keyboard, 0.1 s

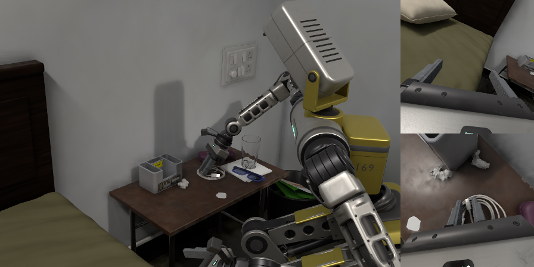R 46 867 1656, -51 85 -15, -28 0 96, 22. L -27 689 841, -84 32 44, 45 -6 89, 110. Camera 894, 1 39 92, 100 -4 0

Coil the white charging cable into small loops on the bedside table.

R> r3
